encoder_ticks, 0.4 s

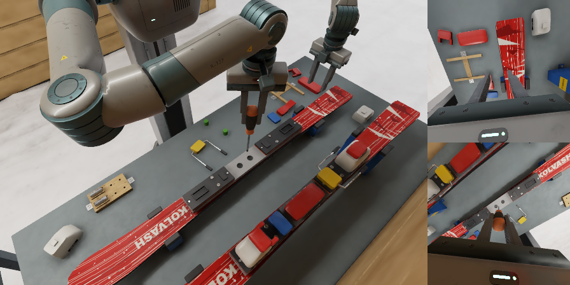R joints 85 21 -82 107 87 -97 -52, 548 -33 310, 0 1 -100, -68 -73 -1, 29. L joints 82 68 -106 115 77 -71 -40, 489 402 144, 0 0 -100, 100 0 0, 50. Torso joints 891. Base. Camera 833 -361 801, -48 33 -81, 62 78 -4
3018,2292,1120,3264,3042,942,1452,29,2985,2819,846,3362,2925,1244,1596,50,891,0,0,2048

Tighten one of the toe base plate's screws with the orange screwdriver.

3006,2444,1120,3361,3046,951,775,0,2984,2819,845,3360,2924,1245,1596,50,892,0,0,2048
